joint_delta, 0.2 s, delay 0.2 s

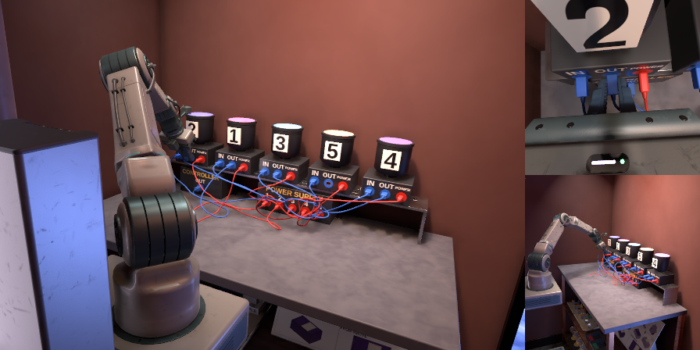R joints -53 49 -27 72 -3 34 41, 688 379 147, 58 0 -81, -1 -100 0, 15. Torso joints 511. Base. Camera -385 -375 502, 88 38 -30, 41 -91 6

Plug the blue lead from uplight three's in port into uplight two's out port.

R501498503501501505498515 B500500501
